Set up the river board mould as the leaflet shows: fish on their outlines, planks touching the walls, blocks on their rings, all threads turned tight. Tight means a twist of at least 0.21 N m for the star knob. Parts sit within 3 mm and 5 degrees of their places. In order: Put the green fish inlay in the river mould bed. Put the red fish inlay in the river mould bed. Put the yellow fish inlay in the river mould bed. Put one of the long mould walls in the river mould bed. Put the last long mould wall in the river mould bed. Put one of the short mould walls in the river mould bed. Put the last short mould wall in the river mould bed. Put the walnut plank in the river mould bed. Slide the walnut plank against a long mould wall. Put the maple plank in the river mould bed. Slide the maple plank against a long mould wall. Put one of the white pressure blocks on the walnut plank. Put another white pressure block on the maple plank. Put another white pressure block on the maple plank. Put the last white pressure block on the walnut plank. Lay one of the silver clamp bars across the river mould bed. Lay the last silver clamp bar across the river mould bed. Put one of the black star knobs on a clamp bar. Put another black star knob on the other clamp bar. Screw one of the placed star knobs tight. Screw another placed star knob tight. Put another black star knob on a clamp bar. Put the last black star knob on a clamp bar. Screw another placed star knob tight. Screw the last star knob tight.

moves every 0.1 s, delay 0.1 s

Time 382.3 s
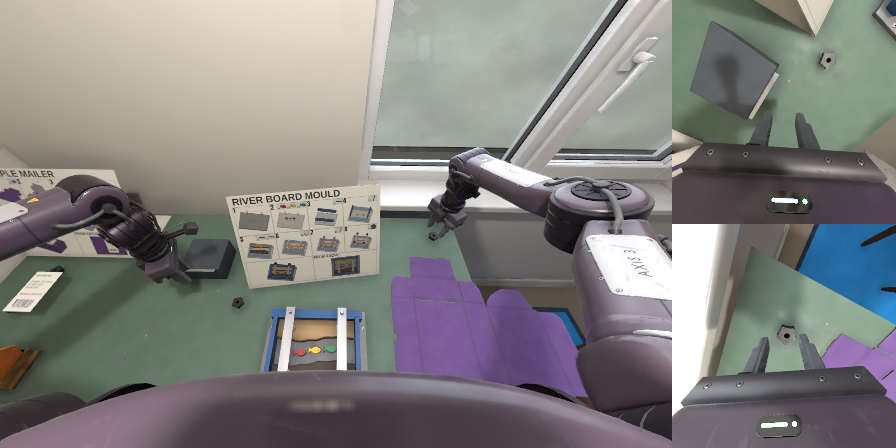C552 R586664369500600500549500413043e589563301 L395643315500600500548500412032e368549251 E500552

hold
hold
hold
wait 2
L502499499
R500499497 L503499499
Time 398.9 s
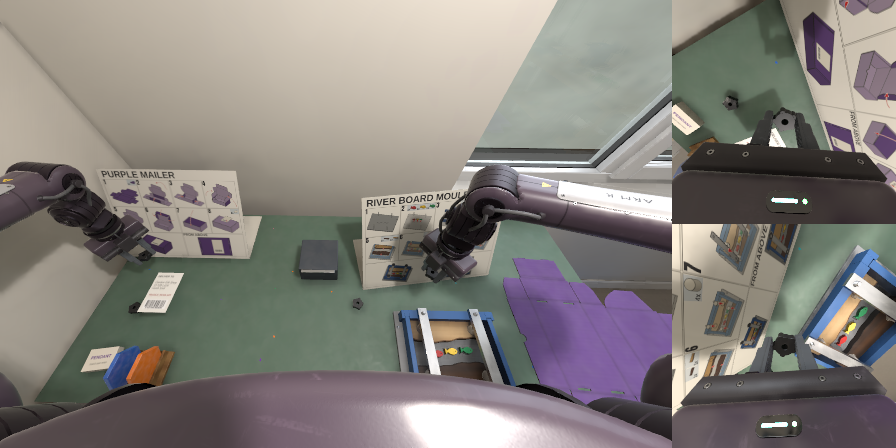C552 R560639315500600500554500416031e617547276 L357647331500600500549500587030e372552262 E500552

hold
hold
R501500500
hold
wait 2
B498497500
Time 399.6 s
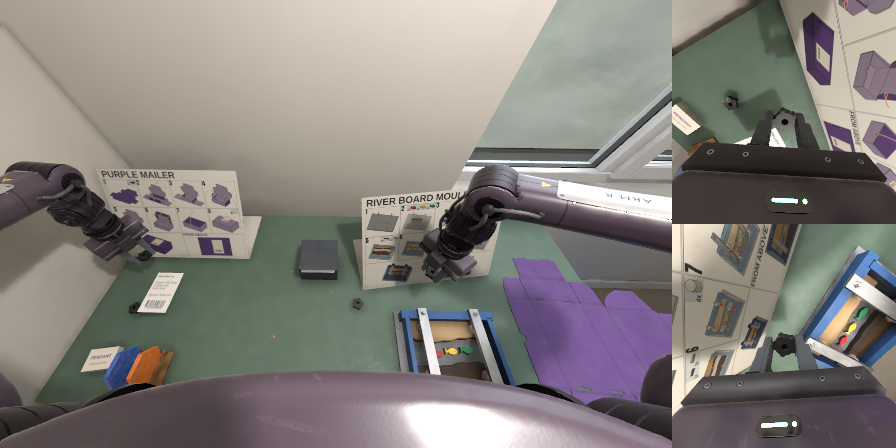C552 R560639316500600500554500416031e617547276 L357647331500600500549500587030e372552262 E500552

B494489500
L502498498 B487479500
B480468500
B474459500
B470452500
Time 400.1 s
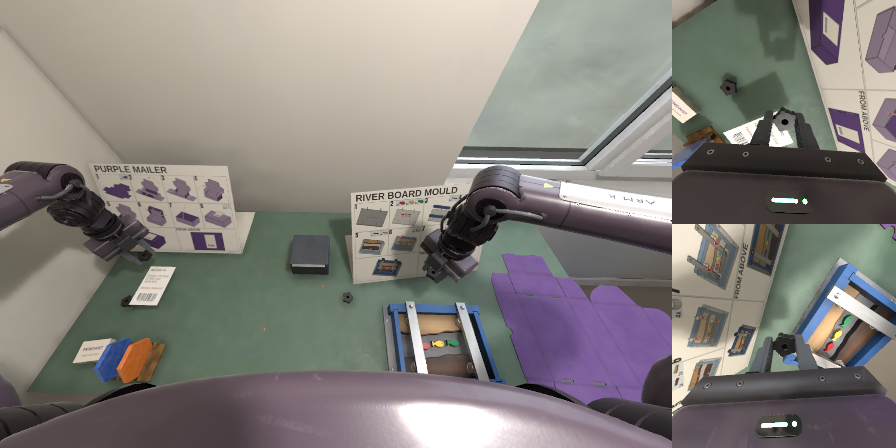C552 R561639315500600500554500416031e619547274 L358647330500600500549500587030e373552261 E500552

B468448499
B467447499
B468449500
B471454500
B475460500
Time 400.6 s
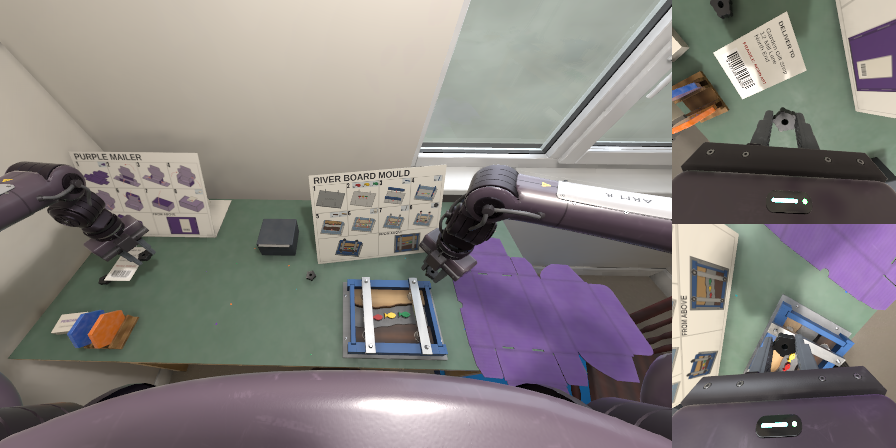C552 R559639316499600500554500416031e617547276 L357647331500600500549500587030e371552263 E500552

B481469500
B487479500
B493490500
R497499501500500499500
hold
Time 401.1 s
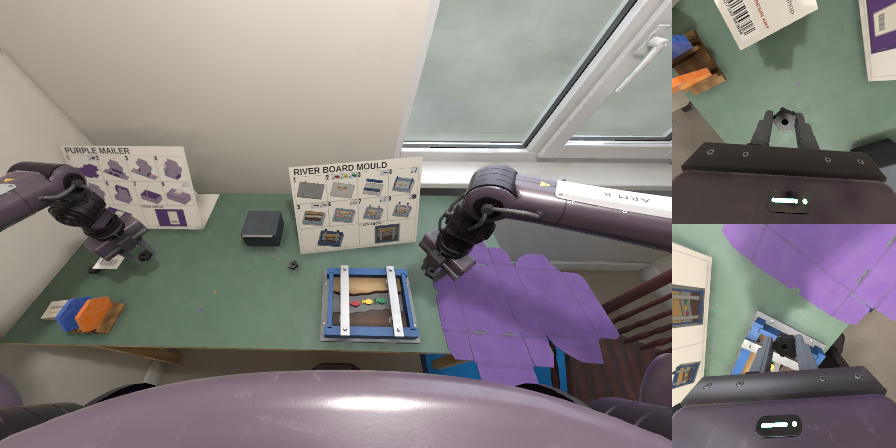C552 R559639316500600500554500416031e616547277 L356647331500600500549500587030e371552263 E500552

hold
hold
hold
hold
hold
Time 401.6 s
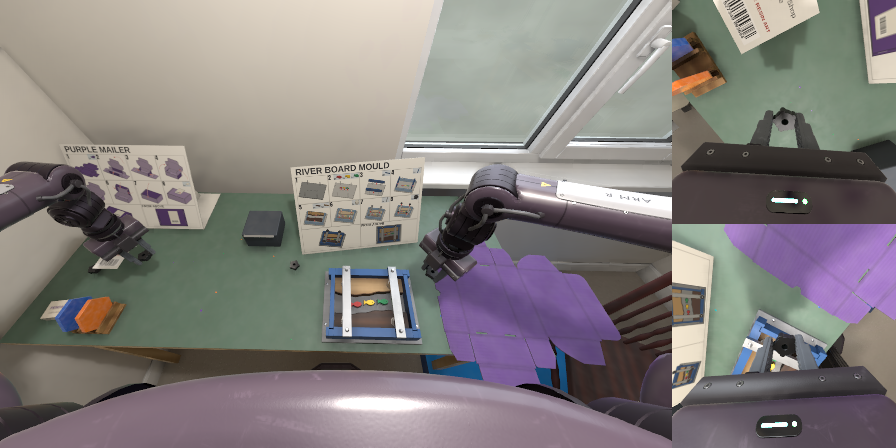C552 R560639316500600500554500416031e617547276 L357647331500600500549500587030e371552262 E500552

hold
hold
R500499499500498500500 L504499498500499500500
R500499499500494500500 L511498495500498500500
R498500501500487500500 L524498491500495500500
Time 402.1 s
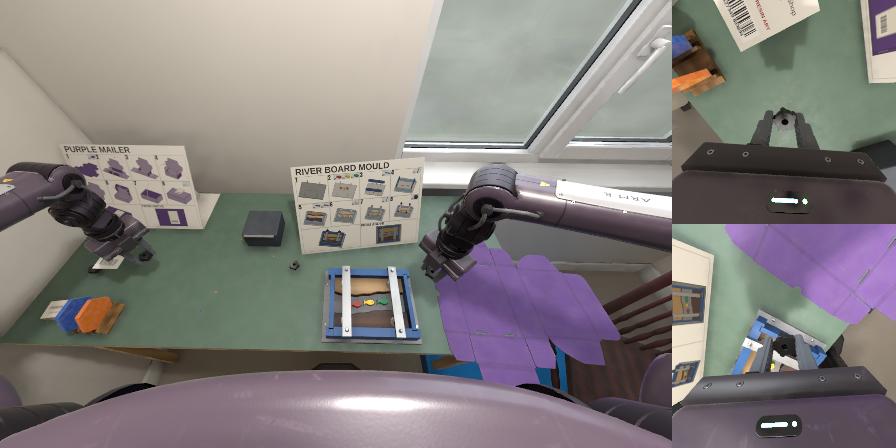C552 R560639316500600500557500418031e617547276 L359647330500600500548500588030e371552261 E500552

R496500502500479500500 L538498487500491500500
R495500502500471500500 L549499483500488500500
R494499503500466500500 L556499481500486500500
R493499504500464501500e493495509 L560499480500486500500
R493500504501464501500e492494509 L560499481500486499500
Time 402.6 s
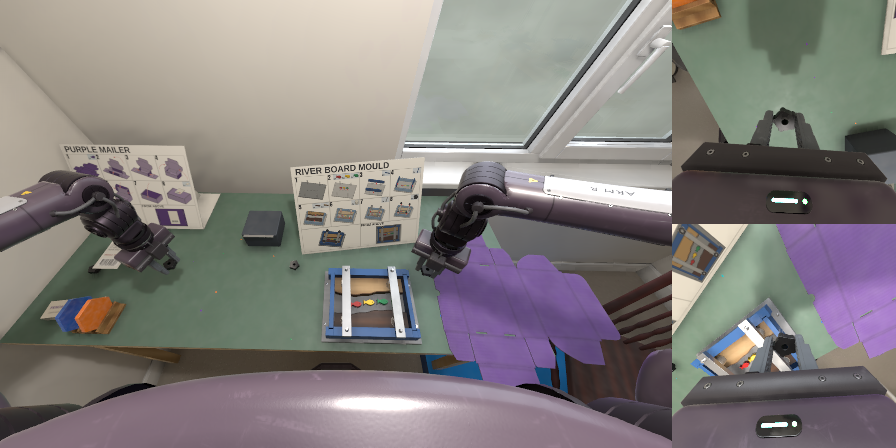C552 R556639318500600500592500460031e614545280 L386647322499600501527500596030e369553254 E500552

R493500503501463500500 L560499480499485499500
R493499504500463500500 L560499480499485499500
R493499504500464500500 L559500480500485500500
R493499504500464500500 L559500481500485500500e508500525
R493500503500463500500 L560499480500486499500e512500530
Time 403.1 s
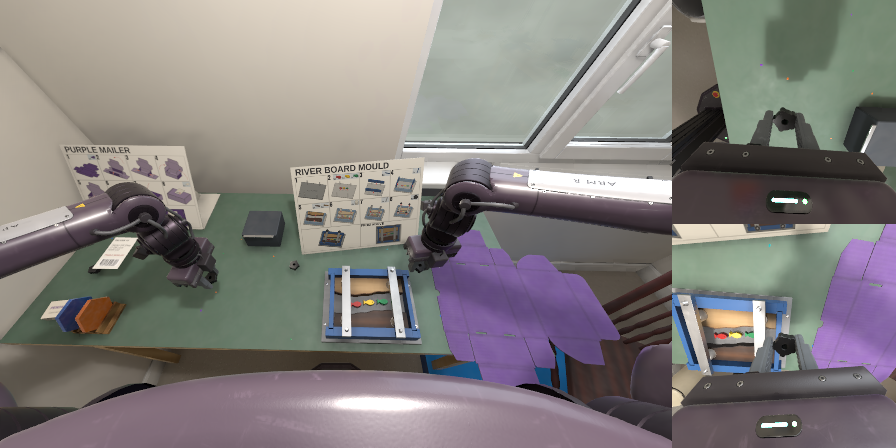C552 R552639321500600500596500529031e610544285 L418647312500600500499500600030e371554261 E500552

R493500503500463500500 L559499480500486500500e516501536
R492499503500464500500 L559500480499485500500e522503542
R492499504500464501500 L560499481500485499500e529498546
R492500504500464501500 L560499481500485499500e537491550
R493499503501464500500 L559499480500485500500e545493551
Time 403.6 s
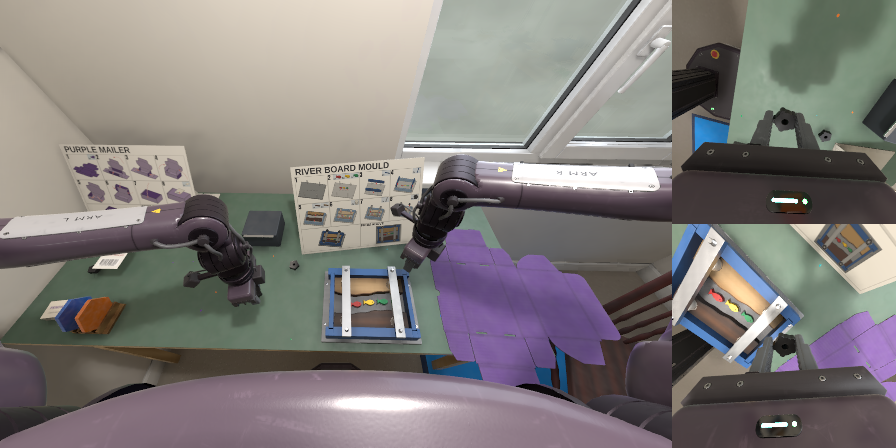C552 R547639323500600500555500584031e606541289 L451647302500600500473500596030e385552284 E500552

R492499503501463500500 L559499480500485500500e554493548
R492500503500463500500 L559500480500485499500e559495542
R492502503500464500500e488495509 L559499480500485499500e565493535
R492505503500464500500 L559499480500486499500e568498529
R493514504500465500500 L556499481500486500500e563504520
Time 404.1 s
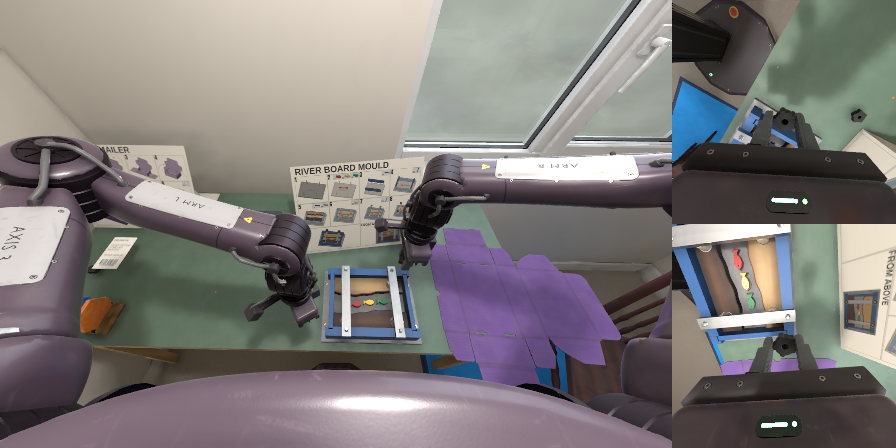C552 R542641325500600500488500599031e600538293 L483647291500600501447499585030e418550306 E500552

R493524503500468500500 L552502481500487499500e561504512
R494526502501474500500 L542509485500489499500e552501506
R495522501501481500500 L531514489500492499500e537506503
R496515500500489500500 L518513493500495499500
R497507499500495500500 L507508496
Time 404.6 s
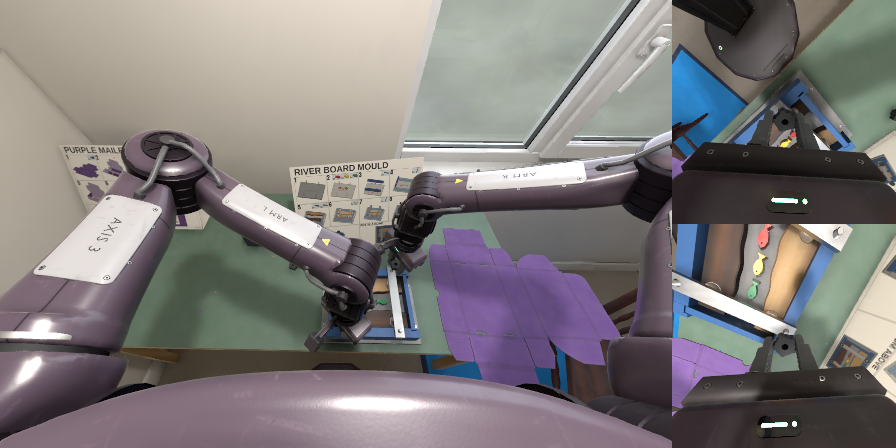C552 R540653326500600500447500585031e594542298 L503652285500600500433500574030e442552310 E500552

L501503499
L499500499500500500500
hold
hold
hold
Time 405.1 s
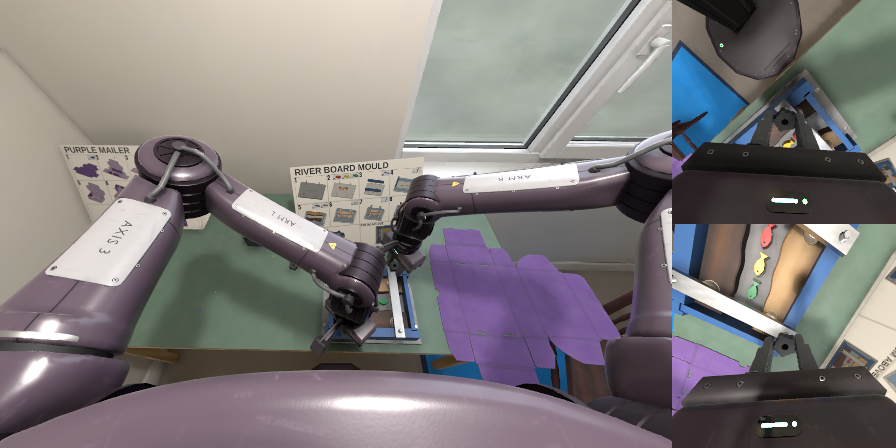C552 R540653327500600500446500584031e594542298 L504653285500600500433500574030e443553310 E500552

R499499500
L498500499
hold
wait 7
R498499499
hold
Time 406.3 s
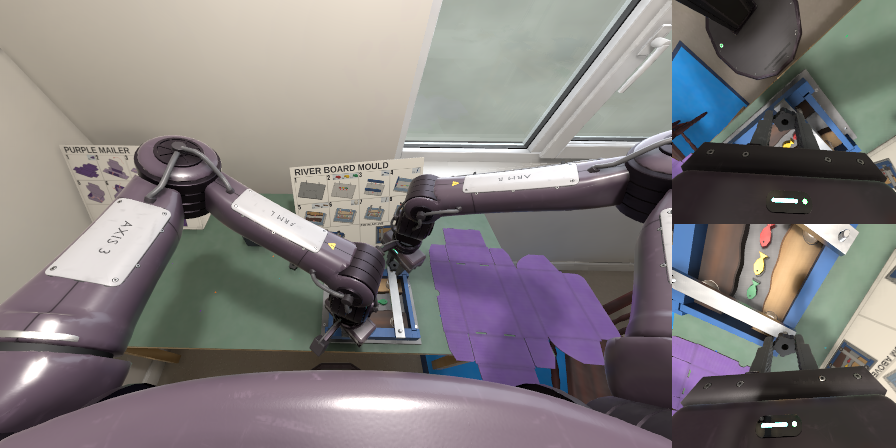C552 R540653327500600500446500584031e594542298 L504653284500600500433500574030e443553310 E500552

hold
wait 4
R498500498 L498500500
L498501500
R498501498 L498502500
R499502498 L499502499
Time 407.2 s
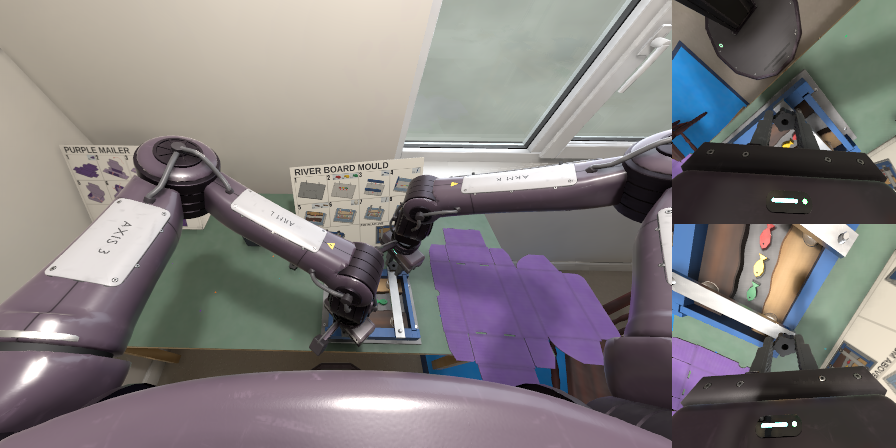C552 R539654326500600500446500584031e594542298 L504654285500600500433500574030e442554310 E500552

R499503499 L499503499
R499503499 L499504499
R499504499 L499505499
R499505499 L499505499
L499503500
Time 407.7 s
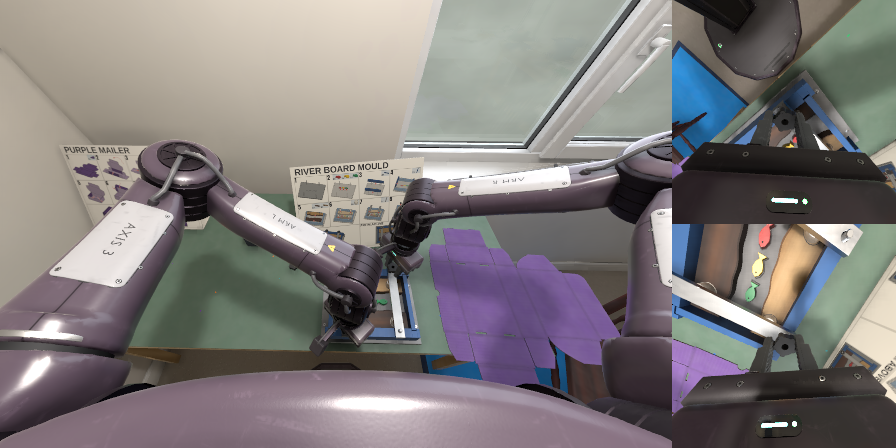C552 R539656327500600500447500584031e593544299 L504656285500600500433500574030e443555310 E500552

hold
R499500498
hold
R499500498500503500500 L499501500500504500500
R499500498500523500500 L499501500500523500500
R498500499500544500500 L499501499500545500500e507485500
